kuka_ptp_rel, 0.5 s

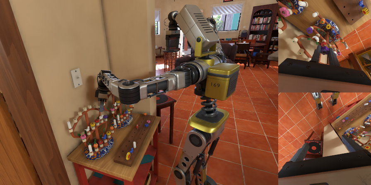R joints 151 27 -108 93 -36 101 -118, 327 -97 1329, 0 0 -100, 0 100 0, 110. L joints 84 82 -82 99 76 -87 72, 424 493 1034, 15 20 -97, -82 57 -1, 26. Torso joints 476. Base. Camera -334 864 1456, 68 -62 -38, -69 -72 -6

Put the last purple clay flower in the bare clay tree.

R: PTP_REL {A1 -0.24, A2 0.37, A3 -0.20, A4 1.20, A5 -0.28, A6 -0.92, A7 0.32}
L: PTP_REL {A1 2.66, A2 -4.28, A3 3.62, A4 -27.36, A5 0.16, A6 -0.32, A7 -23.88}
L: GRIP(22.3)
SET_torso({t1 5.8})
